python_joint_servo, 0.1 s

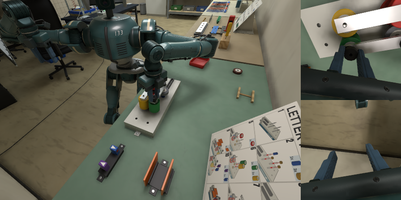R joints 117 68 -77 127 -57 112 -114, 289 -265 242, 0 1 -100, -1 100 1, 62. L joints 93 60 -79 113 -83 102 -81, 408 262 131, 0 -1 -100, -71 70 -1, 26. Torso joints 285. Base. Camera 844 310 542, -71 -10 -70, -10 99 -5
right.servo_j([2.041, 1.191, -1.344, 2.216, -0.991, 1.963, -1.985])
right.gripper.move(0.062)
left.servo_j([1.630, 1.053, -1.378, 1.978, -1.442, 1.777, -1.408])
left.gripper.move(0.026)
torso.move(0.285)
base.move(0.000, 0.000, 0.000)

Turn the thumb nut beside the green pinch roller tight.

right.servo_j([2.041, 1.190, -1.345, 2.215, -0.991, 1.962, -1.984])
left.servo_j([1.629, 1.054, -1.377, 1.980, -1.449, 1.775, -1.422])
left.gripper.move(0.000)
